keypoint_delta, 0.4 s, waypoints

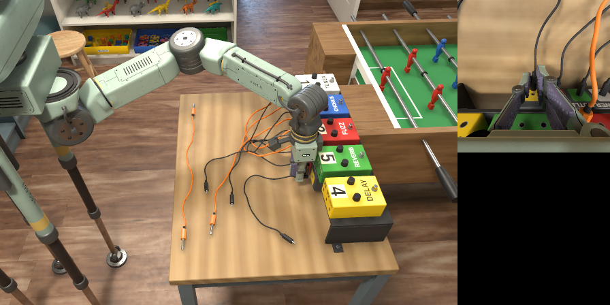R 188 786 653, 5 100 0, -5 0 100, 11. Base. Camera 843, 0 73 68, 100 0 0

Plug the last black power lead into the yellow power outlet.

R511500500500500510501500489 B500500500
